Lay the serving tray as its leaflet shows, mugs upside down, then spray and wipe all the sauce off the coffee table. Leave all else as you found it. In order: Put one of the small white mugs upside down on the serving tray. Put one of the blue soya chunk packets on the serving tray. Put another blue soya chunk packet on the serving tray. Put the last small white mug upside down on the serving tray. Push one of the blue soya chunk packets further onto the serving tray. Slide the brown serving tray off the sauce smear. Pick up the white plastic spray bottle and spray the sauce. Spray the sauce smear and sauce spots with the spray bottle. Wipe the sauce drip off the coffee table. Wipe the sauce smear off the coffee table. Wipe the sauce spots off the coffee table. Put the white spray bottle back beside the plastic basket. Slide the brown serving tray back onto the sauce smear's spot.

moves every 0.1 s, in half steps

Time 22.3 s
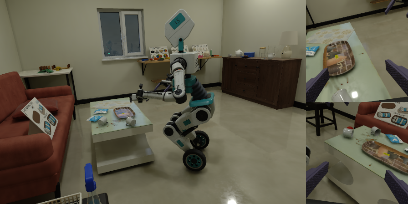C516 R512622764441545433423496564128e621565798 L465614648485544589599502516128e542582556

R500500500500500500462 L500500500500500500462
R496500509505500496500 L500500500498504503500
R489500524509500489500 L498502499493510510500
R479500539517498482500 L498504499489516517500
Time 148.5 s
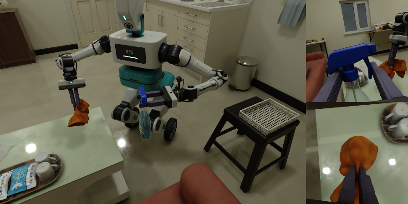C536 R391657453506594467402500481008e350620536 L480624427402500478478500598061e599633495

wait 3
B500500502
B498500508
B495500520
B491500533
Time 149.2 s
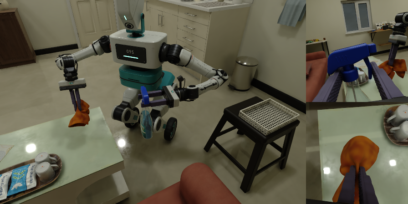C536 R394657451507594467402500478008e351620533 L484624428403500476476500597061e600633499

R501498499 B488500544
L501496501 B486499554
B484499562
R501500501 L501496501 B483499569
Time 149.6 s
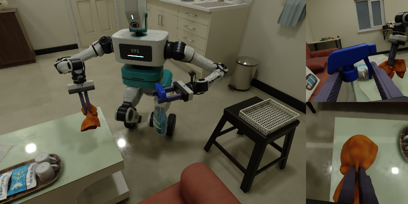C536 R411657444512594468407500463008e356620518 L504624435408500461461500592061e608633524

B482499573
R500500500500498500500 B481498576
B480498575
B481499573
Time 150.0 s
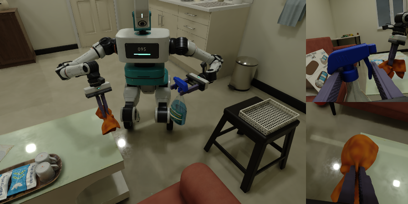C536 R438657438519594472418500443008e368620498 L531624451419500441441500581061e611633561

B483499569
B484499563
B486499555
B489500545
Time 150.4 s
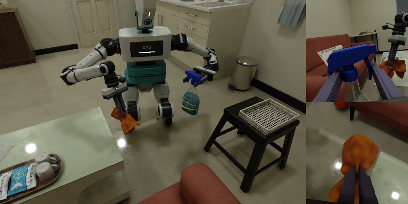C536 R459657438524594476429500429008e381620483 L548624467431500428428500569061e607633593

R499500501 L499498499 B492500534
B495500521
B498500509
R497500500 L497496497 B501500505
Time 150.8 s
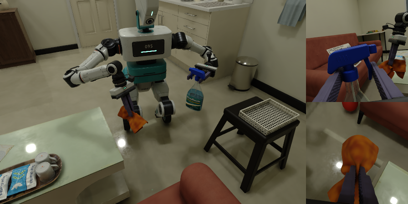C536 R470657440526594478436500423008e386620478 L556624477438500422422500562061e604633604

B503500511
B506500520
L501498501 B509500529
R503500500 L501498501 B512500537
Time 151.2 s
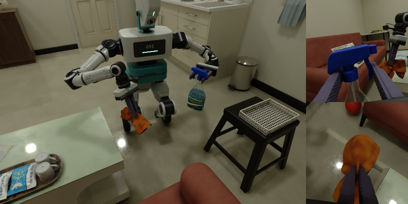C536 R477657437527594480440500420008e391620471 L561624478442500418418500558061e603633607

B514501545
L500496503499500499500 B516501552
B518501559
L500498500 B520501565
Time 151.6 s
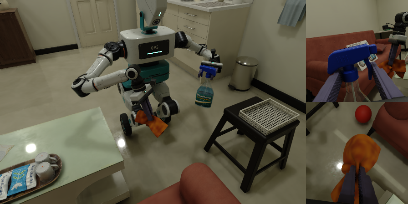C536 R499657431530594484453500412008e409620451 L576624485456500410410500544061e597633619

B521501570
L500496500 B522502573
R501498501 B524502577
B525502579
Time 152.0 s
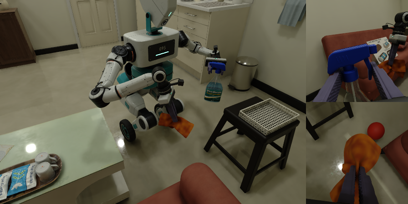C536 R532657428533594491474500403008e440620428 L595624498477500403403500523061e585633633

R500500500 B525502581
B525502581
B525502581
B524501580
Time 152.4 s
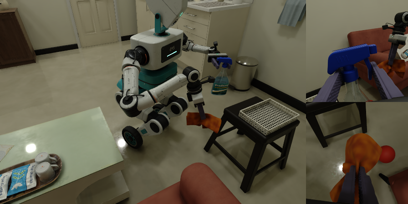C536 R569657434534594499499500400008e479620411 L612624517501500400400501499061e569633646

B524501577
B523502574
B522502570
B520501565
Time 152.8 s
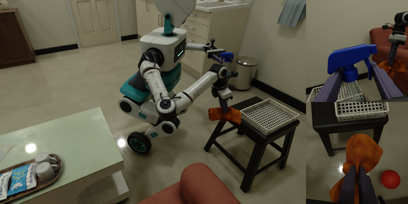C536 R600657447533594507521500402008e518620405 L623624537524500403403500476061e552633654

B518501559
B516501552
B514501545
B511500538
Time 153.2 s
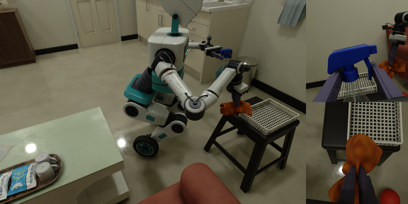C536 R620657461531594512537500407008e546620405 L628624553539500408408500461061e539633657

R499500499 B509500530
L500496497 B507500521
B504500512
R499498499 L500496497
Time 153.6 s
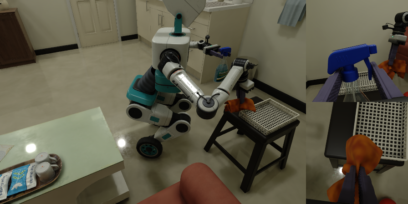C536 R627657467530594514543500410008e557620407 L630624560546500411411500454061e534633657

hold
hold
hold
hold
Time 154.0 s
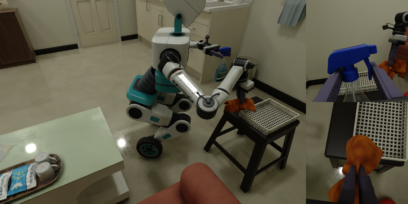C536 R627657467531594515543500410008e557620407 L630624560546500411411500454061e534633657

hold
hold
R503500500
R521500500
R544500504
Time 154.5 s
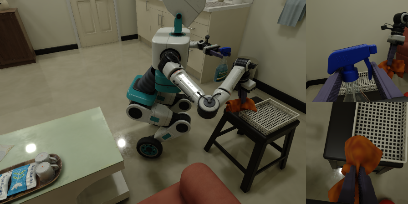C536 R631657467531594515543500410008e558620407 L630624560546500411411500454061e534633657

R568502507
R585502506
R593502507
R594500508500498497500
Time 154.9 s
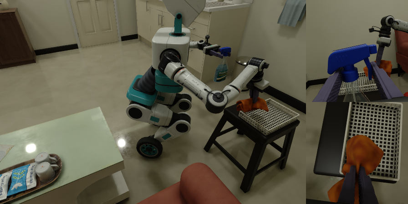C536 R649658468530594515544500410008e570619416 L630624560546500411411500454061e534633657

R595500507
R595500507500498497500
R594502508
R588502506
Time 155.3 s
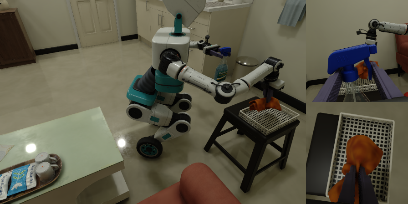C536 R669658470530594515545501411008e582615428 L630624560546500411411500454061e534633657

R571500504
R551498503
R528498501
hold
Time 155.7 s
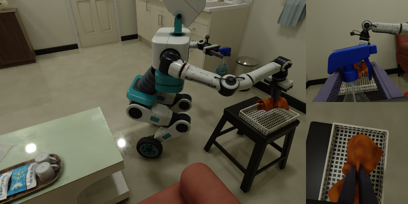C536 R679658470530594515544500410008e588611438 L630624560546500411411500454061e534633657

hold
hold
hold
hold
hold
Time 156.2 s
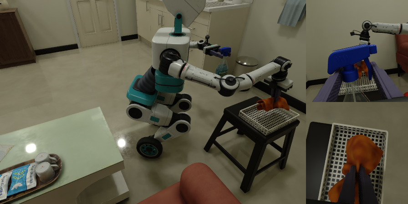C536 R679658470531594515544500410008e588611437 L630624560546500411411500454061e534633657

hold
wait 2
R500522500
R500544500
R500558500
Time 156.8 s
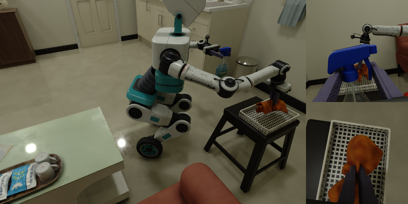C536 R679665470531594515544500410008e587614437 L630624560546500411411500454061e534633657

R500558500
R500562500
R500562500
R500558500
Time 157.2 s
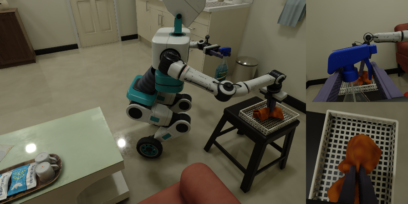C536 R679677470531594515544500410008e586619438 L630624560546500411411500454061e534633657

R499552499
R500542500
R500532500500498500540
R500520500500498500540
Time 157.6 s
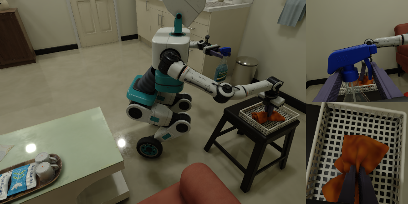C536 R679687470531594515545500411008e586623440 L630624560546500411411500454061e534633657

R500510500500500500540
R499504501500500500540
R499502501500500500540
R499500499500500500540
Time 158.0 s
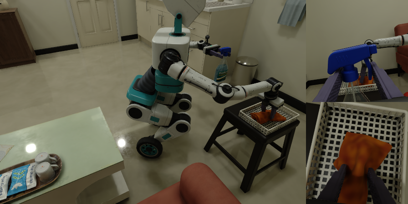C536 R679688470531594515545500410058e585624440 L630624560546500411411500454061e534633657

R499498499500500500532
R500498500
hold
hold
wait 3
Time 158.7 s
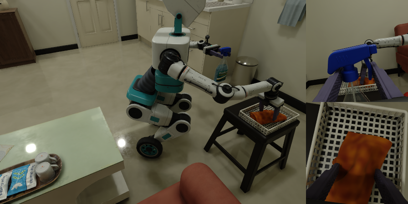C536 R679687470531594515545500410080e585624440 L630624560546500411411500454061e534633657

R493478496 L516498479
R485454492 L534500458
R482444490 L544500448
R481444491 L548502443
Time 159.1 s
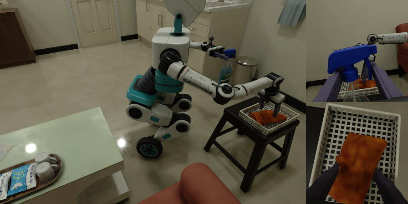C536 R676678469531594515545499410080e584622435 L637625551545500411411500455061e546631659

R480444490500500500530 L550502443e590496492
R477448490 L549502445e584502484
R474452490 L549500445e582500479
R462462488499504501500 L549500442500498500500e583494475
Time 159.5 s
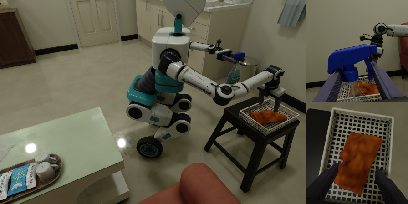C536 R670667467531594514544499410095e581618429 L648626538545500411411500455061e565631655

R443482486496510502500e469510462 L553500440e586490469
R427500486494514500500 L554500436
R415510484492518501500 L561500431
R407516482489520501500 L565500424
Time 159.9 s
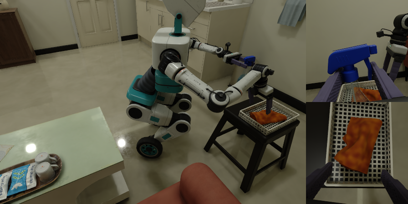C536 R654667464533594505533494406110e573621420 L660627523546500411411500454061e584630647

R403520483490520502500 L567500421500498497500
R401522482490518502500 L565500424
R403520483490518502500 L554500439
R407520484492518501500 L541498456500498500500
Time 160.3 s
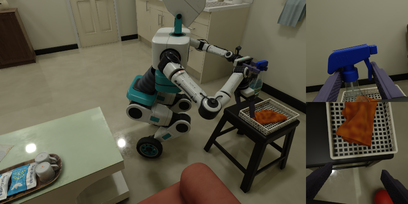C536 R633671460533594494519486403110e562624411 L672629508546500411411500454061e599629632

R423516488493516502500 L523496477
R444512491495512503500 L509494492
R471506496496506502500
R490502499
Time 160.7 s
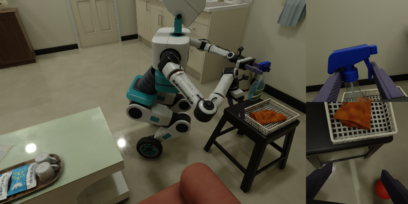C536 R623673459533594488512483402110e556625408 L674629506547500412412499453061e602628629

hold
R500500500
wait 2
L499494501
hold
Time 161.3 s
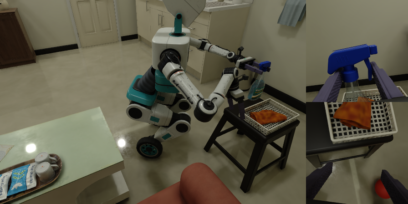C536 R623673458532594488513483402110e556625408 L674629506547500412412500453061e602627629

L500494500
hold
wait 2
L499518499
L500540500499500499500
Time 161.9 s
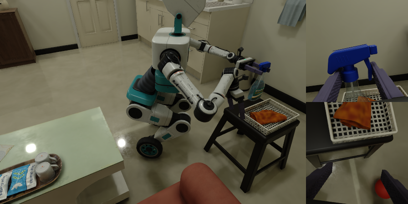C536 R623673458532594488513483402110e556625408 L674632506547500412412500453061e601630629

L500546503
L500530503
L500520500
L500520497
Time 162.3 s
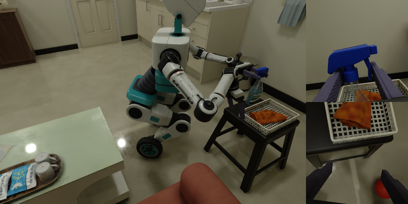C536 R623673458532594488513483402110e556625408 L674639506547500412412500453061e595643624

L500512500
L500512500500500500540
L500514500501500501540
L500516500501500501540
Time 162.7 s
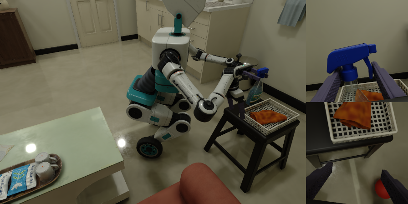C536 R623673458532594488513483402110e556625408 L674641506547499412412500453077e593646622

L500514503501500501540
L499506499500500500540
L500504500
hold
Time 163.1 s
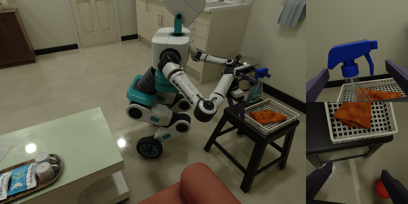C536 R623673458532594488513483402110e556625408 L674642506547499412412500453128e593647622

hold
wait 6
R488500489 L487500523
R470500476 L475500547
R455498466 L466500563
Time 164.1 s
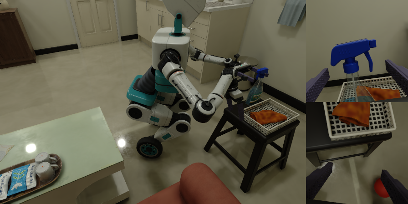C536 R620673456532594488513483402110e553624406 L671642511547500412412500453128e589647626

R447500461 L462500570
R454500467 L464498577501500501500
R467500476 L471494581504498504500
R484500485 L488488589510494509500
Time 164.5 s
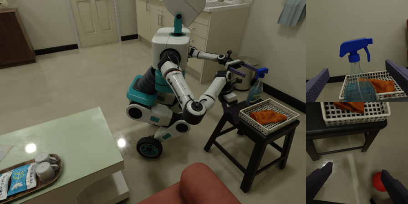C536 R610673449533594488513483402110e541620400 L664642528548502412412500452128e578645640

R494500495 L506482596516490515500
L516474600521488516500
L517474601524488518500
L515474604525486520500
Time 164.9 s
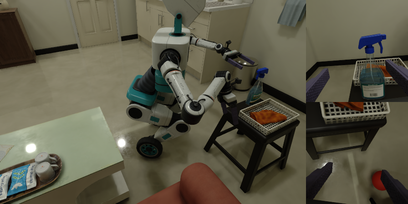C536 R609673449532594488513483402110e540620399 L667637549554521418417497444128e575619656

L512474607525486520500
L505472603525486520500
L499472601525484520500
L490472596527484521500
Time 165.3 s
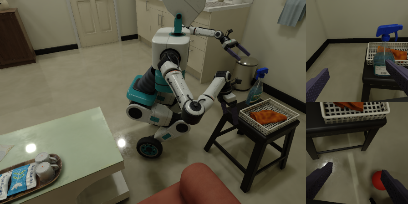C536 R609673449532594488513483402110e540620399 L668631572558544431424497435128e568603662

L483472592527486521500
L474472587527486521500
L468472576525486520500
L475480550518490513500
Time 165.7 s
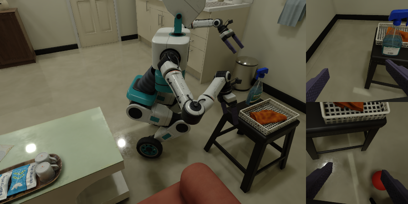C536 R609673449532594488513483402110e540620399 L663625591556564448432500426128e562596664

L486492522507496507500
L491498510504498504500
L491496516504496504500e490488499
Re500498500 L491494516e486470501
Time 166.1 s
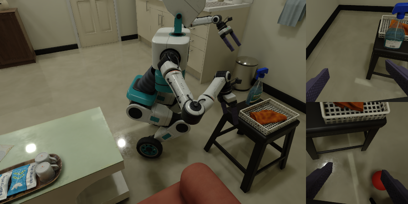C536 R609673449532594488513483402110e540620399 L660623596556569454435501424128e560594665

L492496509504498504500e489458498
L492496503504500504500e493456496
L490492505504500504500e493462496
L491492508504498504500e491472498
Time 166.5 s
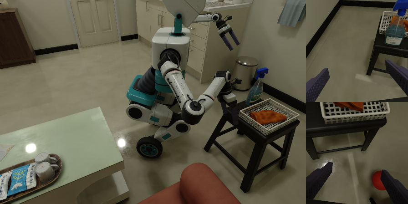C536 R609673449532594488513483402110e540620399 L658622598554572456436502423128e558585664

L492496509504498504500e491474498
L491496510504498504500
L491494510503498503500
L477490523509494505500e474450490
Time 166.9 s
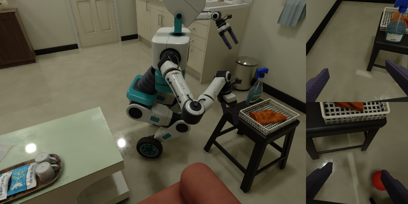C536 R609673449532594488513483402110e540620399 L656621600553575460437502422128e556581664

L452478543519490514500e455406476
L430468552525486520500e440388463
L421468553525486520500e436398454
L415468550525486523500e436412451
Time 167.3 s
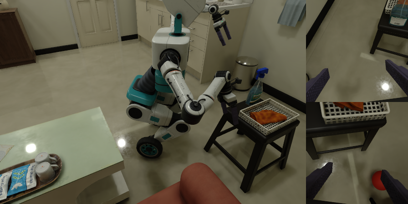C536 R609673449532594488513483402110e540620399 L643615610547586478444509418128e543559657

L411468547525486523500e439428448
L419470540524486518500e448444454
L437476532518490516500e461462466
L459486520512494511500
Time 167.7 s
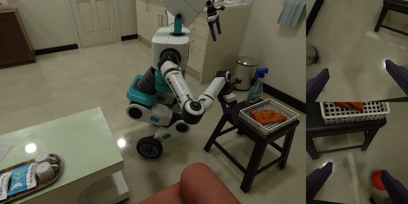C536 R609673449532594488513483402110e540620399 L626608619536593497451516414128e532547647

L482496508
L496500502
hold
hold
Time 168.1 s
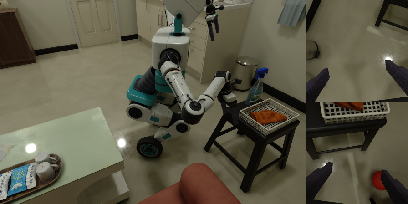C536 R609673449532594488513483402110e540620399 L624608620534594499451517414128e530546646

hold
B499500499
B497500494
B492500483
B485500470
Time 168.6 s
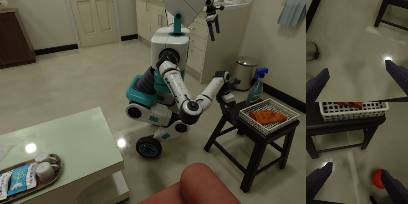C536 R606673447532594487510483402110e536620399 L625608618534594499449517416128e531546646

R499500499 L501500499 B479501459
B474501449
R499500499 L501500499 B470502440
B467502433
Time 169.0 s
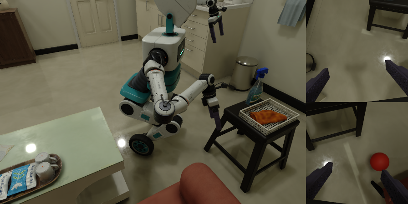C536 R581673437530594482496483402110e505620401 L626608604533594494437517424128e538546646

B465502428
B463503425
B462503423
L500500500 B463503424
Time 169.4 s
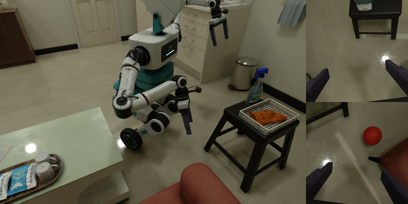C536 R543673431525594476474483405110e460619412 L624608583531594486422517440128e548546643

B464502428
R500500500 B467502433
B470502440
B475501448
